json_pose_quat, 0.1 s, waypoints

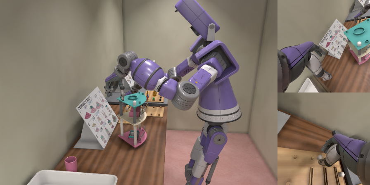R 563 -402 833, 0 1 -100, 91 -41 -1, 31, tips 15 24 125, 23 69 125, 7 70 126, -10 40 66. L 475 316 1172, 0 0 -100, -83 56 0, 76, tips 15 -1 124, 24 -92 125, 7 -92 125, -10 -41 66. Base. Camera 202 1408 1566, 14 -94 -32, -99 -14 -1
{"right": {"position": [0.563, -0.402, 0.833], "rotation": [0.005, -0.840, -0.542, 0.000], "gripper": 0.031, "thumb": [0.015, 0.024, 0.125], "index": [0.023, 0.069, 0.125], "middle": [0.007, 0.070, 0.126], "ring": [-0.010, 0.040, 0.066]}, "left": {"position": [0.475, 0.316, 1.172], "rotation": [0.000, 0.468, -0.884, 0.001], "gripper": 0.076, "thumb": [0.015, -0.001, 0.124], "index": [0.024, -0.092, 0.125], "middle": [0.007, -0.092, 0.125], "ring": [-0.010, -0.041, 0.066]}, "base": [0.000, 0.000, 0.000]}

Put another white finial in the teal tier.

{"right": {"position": [0.564, -0.401, 0.812], "rotation": [0.003, -0.840, -0.542, -0.001], "gripper": 0.013, "thumb": [0.015, 0.033, 0.125], "index": [0.023, 0.061, 0.125], "middle": [0.007, 0.059, 0.126], "ring": [-0.010, 0.040, 0.065]}, "left": {"gripper": 0.077, "thumb": [0.015, 0.000, 0.124], "middle": [0.007, -0.093, 0.125]}, "base": [0.001, 0.000, 0.000]}
